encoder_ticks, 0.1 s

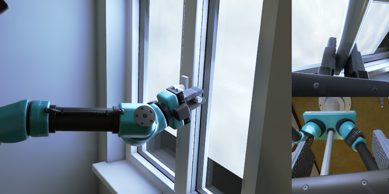R joints -53 8 72 -13 115 39, 352 -102 1474, 0 0 -100, 17 -99 0, 94. L joints -15 53 46 16 -29 51, 953 154 1322, 94 0 35, -35 -2 94, 17. Camera 409 -608 1591, 44 85 -29, 89 -45 2
1446,2137,2871,1897,3358,2494,94,1873,2649,2572,2234,1714,2624,17

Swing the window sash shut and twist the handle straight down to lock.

1446,2138,2871,1897,3358,2494,94,1884,2651,2602,2160,1708,2583,0
